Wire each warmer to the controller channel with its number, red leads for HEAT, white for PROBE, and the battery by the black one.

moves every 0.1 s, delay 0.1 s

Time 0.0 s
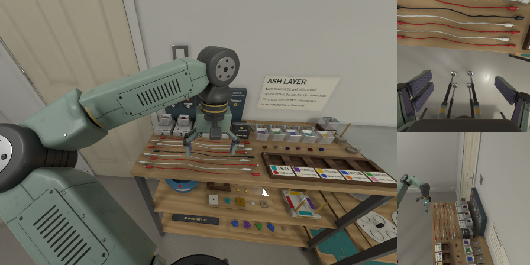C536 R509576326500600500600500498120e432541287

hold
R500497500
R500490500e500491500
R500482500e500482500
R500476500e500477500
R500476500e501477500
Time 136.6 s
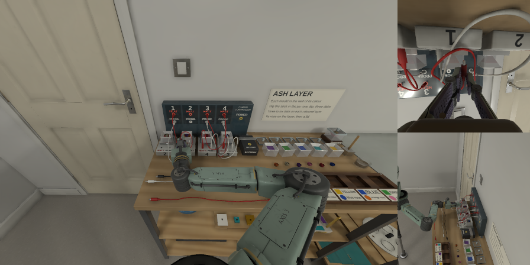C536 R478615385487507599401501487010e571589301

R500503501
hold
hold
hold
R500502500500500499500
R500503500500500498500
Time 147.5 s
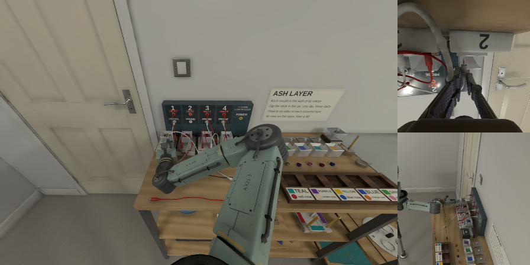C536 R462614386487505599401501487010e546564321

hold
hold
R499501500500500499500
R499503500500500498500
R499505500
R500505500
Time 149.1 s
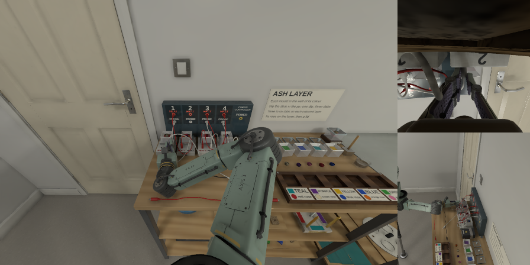C536 R461620386488502599401502488010e544569323

hold
R500509500
R500505500
R500501500
R500498500
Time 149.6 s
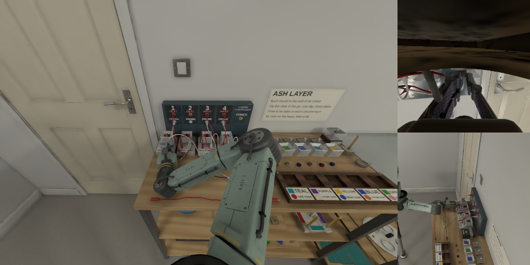C536 R461620386488504599401502488010e544569323

R500497500
R500496500
hold
hold
R500497500501500500510
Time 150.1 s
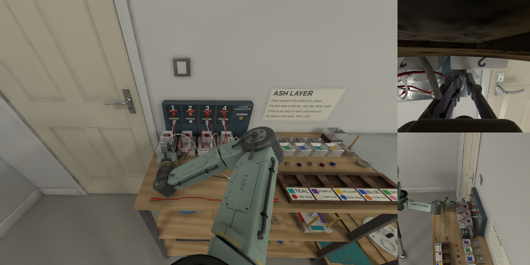C536 R461620385488506599401502488010e545567322

hold
hold
hold
hold
hold
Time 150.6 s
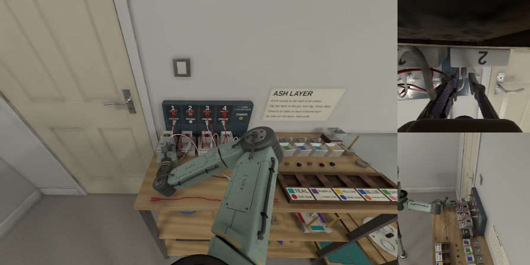C536 R461619386488505599401502488021e545567322

hold
hold
R501499494
R502497487498500500497
R503490484491500499500
R504484484482501498500
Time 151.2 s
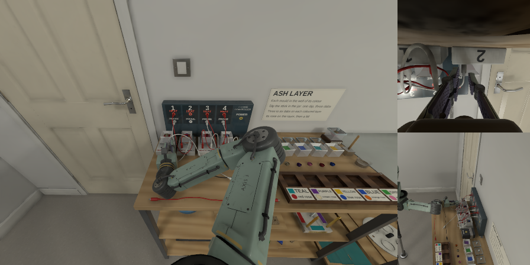C536 R462618381488510599401502487018e547564320

R506481484473503503500e528477475
R508482486467506510500e533491473
R510483489466511518500e528495477
R511483489467517524500
R511487489469522526500
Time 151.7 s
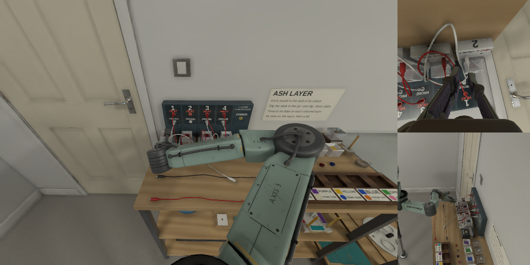C536 R466608374492559581403477508018e559557309

R514489491471526525500
R516490491473530523500
R517490491473534521500e499505503
R518491490475536518500e497499503
R519492490477538516500e497497502
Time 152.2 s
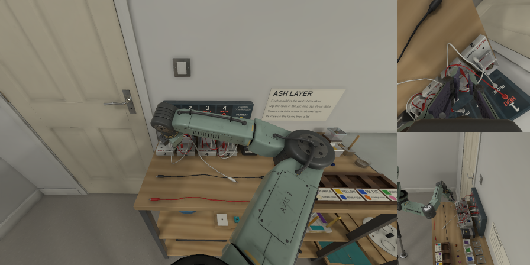C536 R474602369496588547440460569018e561560309

R521493490479540513500e497496501
R522494491480540510500e498495500
R523493490482542508500e499493498
R525494489484544506500e501492496
R526495489486545504500e503490493
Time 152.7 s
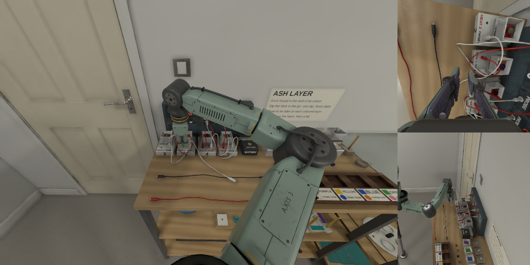C536 R486598364500599515512485598018e561557308

R527496489488545502500e505490491
R527496489491545500500e507488487
R528497489494546500500e510488483
R529498489497545500500e514488478
R530499489499545499500e517493476
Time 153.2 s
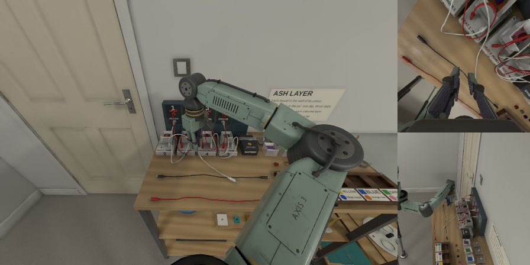C536 R501596358503600499582498557018e566551299

R530500488501546499500e517496475
R530502488501546499500e516494473
R532503488501546499500e515490470
R532503488501546499500e514489468
R533505487501546499500e513493469
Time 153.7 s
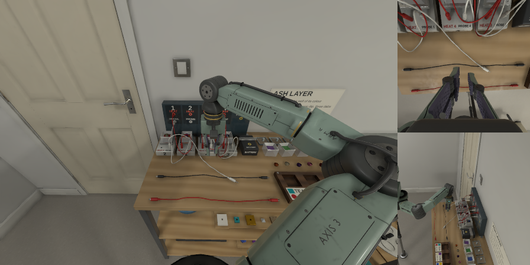C536 R517597351503600499597497478018e574548284

R533506487501546499500e515505473
R532508488501545499500e514507474
R532509488502546499500e511500471
R532511487501546499500e509497470
R532513487501546499500e512509474
